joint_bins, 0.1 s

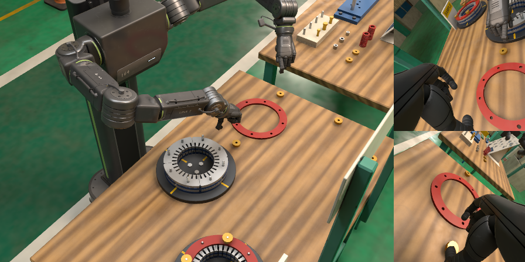R joints 97 13 -109 92 107 -37 -18, 454 112 85, -1 -1 -100, 3 100 -1, 31, tips 13 9 94, 13 69 94, 5 37 62, -8 34 55, -18 33 50. L joints 133 86 -125 108 108 -62 -21, 461 362 200, -1 0 -100, -76 65 1, 31, tips 13 -10 93, 13 -69 94, 5 -37 62, -8 -34 55, -18 -33 50. Torso joints 713. Base. Camera 1167 -691 1172, -51 47 -72, 69 73 -1

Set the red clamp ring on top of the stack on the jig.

127 116 119 122 111 138 156 74 128 133 128 129 122 127 128 127 127 128 128 127 128 128 128 108 119 133 115 145 127 89 73 128 123 127 128 131 128 128 128 127 128 128 127 129 128 127 128 128 128 128
